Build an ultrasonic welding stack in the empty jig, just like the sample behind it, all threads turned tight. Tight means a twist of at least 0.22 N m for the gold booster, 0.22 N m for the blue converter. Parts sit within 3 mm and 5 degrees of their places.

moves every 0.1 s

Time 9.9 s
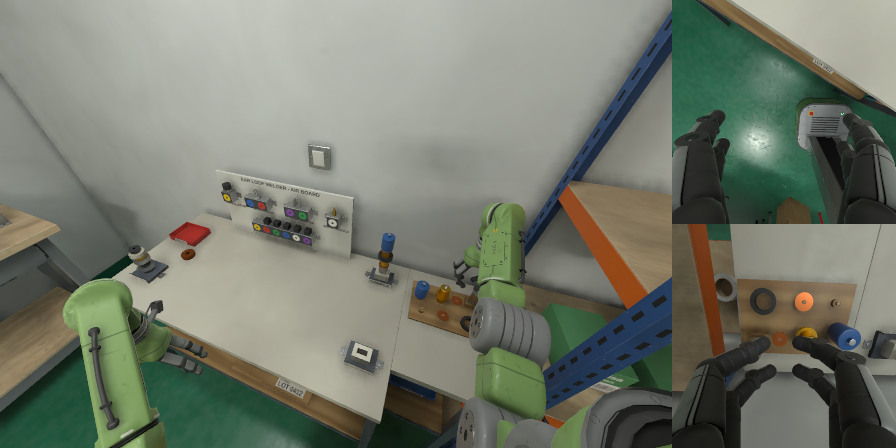C538 R608655369499600499405500531026t518477646i518519645m482519645r482481645e573601299 L401651305500600500599500512126t518574647i518426647m482426647r482574647e441616245

R540502505501505499500
R529502504501504499500
R517501503501503499500
R507499501
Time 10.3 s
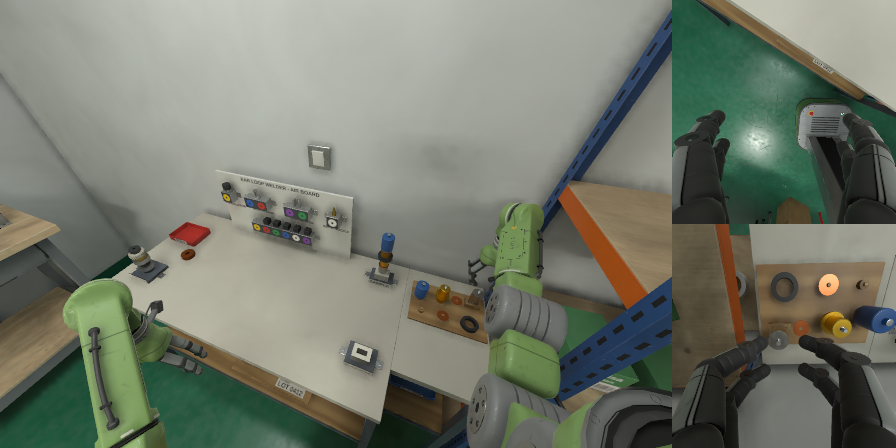C538 R619656371500600500407500536034t518475647i518525647m482525647r482475647e581598303 L401651305500600500599500512126t518574647i518426647m482426647r482574647e441616244

hold
hold
hold
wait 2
R498499499
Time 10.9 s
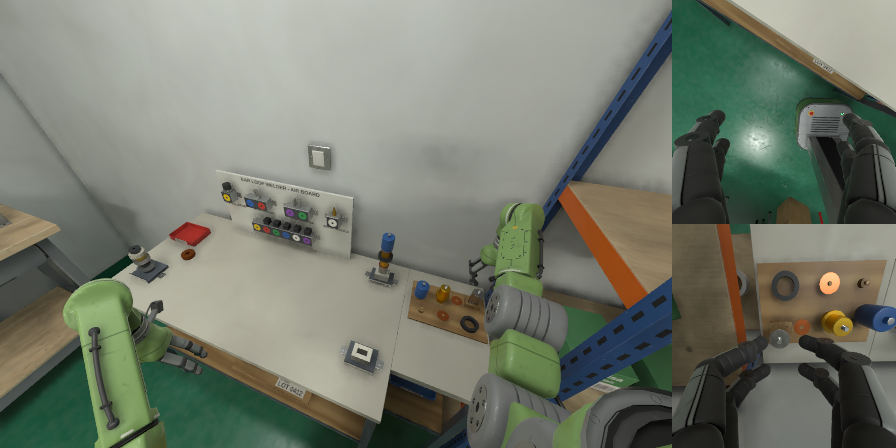C538 R619656371500600500407500536034t518475647i518525647m482525647r482475647e581598303 L401651305500600500599500512126t518574647i518426647m482426647r482574647e441616245

hold
hold
hold
R501509498
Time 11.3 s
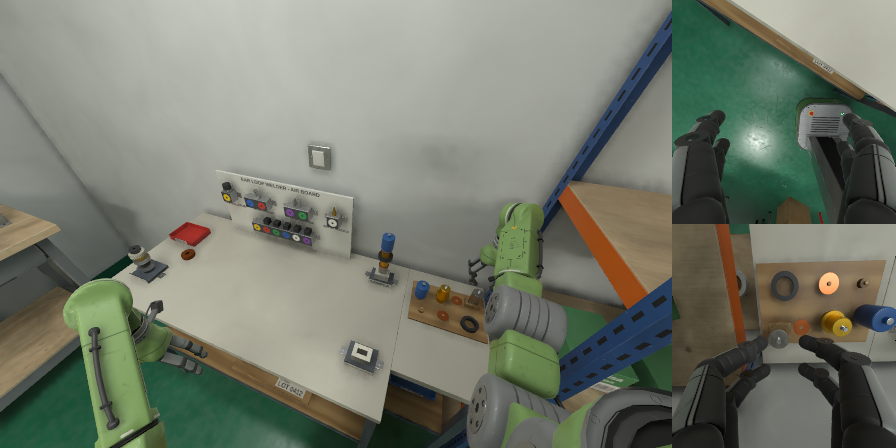C538 R619656371500600500407500536034t518475647i518525647m482525647r482475647e581598303 L401651305500600500599500512126t518574647i518426647m482426647r482574647e441616245

R503522498
R505533499500500501500
R505537499t500503500i500497500m500497500r500503500
R503529499t500505500i500495500m500495500r500505500
